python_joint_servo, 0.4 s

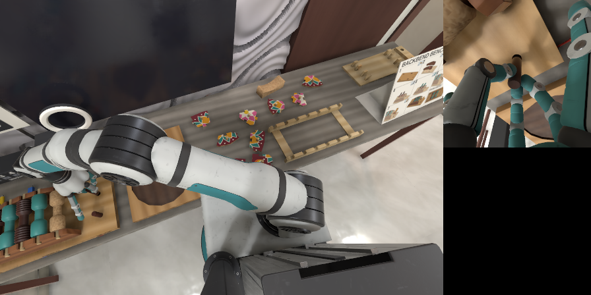R joints -71 57 68 3 55 148, 265 646 93, -4 2 -100, 21 -98 -3, 11, tips 0 -15 146, 92 -30 144, 6 9 146, -9 11 146, -100 -32 140. Torso joints 679. Base. Camera 2 181 843, 43 -7 -90, -16 -99 0
arm.servo_j([-1.247, 0.998, 1.178, 0.052, 0.954, 2.575])
arm.gripper.move(0.011)
arm.move_thumb(0.000, -0.015, 0.146)
arm.move_index(0.092, -0.030, 0.144)
arm.move_middle(0.006, 0.009, 0.146)
arm.move_ring(-0.009, 0.011, 0.146)
arm.move_little(-0.100, -0.032, 0.140)
torso.move(0.679)
base.move(0.000, 0.000, 0.000)

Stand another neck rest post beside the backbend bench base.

arm.servo_j([-1.244, 1.005, 1.189, 0.066, 0.931, 2.572])
arm.gripper.move(0.000)
arm.move_thumb(0.000, -0.001, 0.138)
arm.move_middle(-0.002, -0.002, 0.138)
arm.move_ring(0.000, 0.000, 0.138)
